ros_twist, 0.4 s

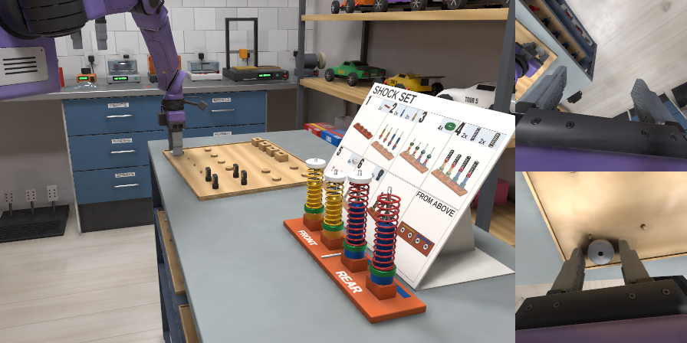R 574 -66 848, 0 1 -100, -61 -79 0, 50. L 490 166 1153, 0 0 -100, 0 100 0, 94. Base. Camera -474 -966 1220, 82 48 -31, 50 -86 0

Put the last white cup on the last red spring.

right_twist: {linear: {x: 0.000, y: 0.000, z: -0.004}, angular: {x: 0.00, y: 0.00, z: 0.00}}
right_gripper: {position: 0.050}
left_twist: {linear: {x: 0.000, y: 0.000, z: 0.000}, angular: {x: 0.00, y: 0.00, z: 0.00}}
left_gripper: {position: 0.094}
cmd_vel: {linear: {x: 0.000, y: 0.000}, angular: {z: 0.000}}
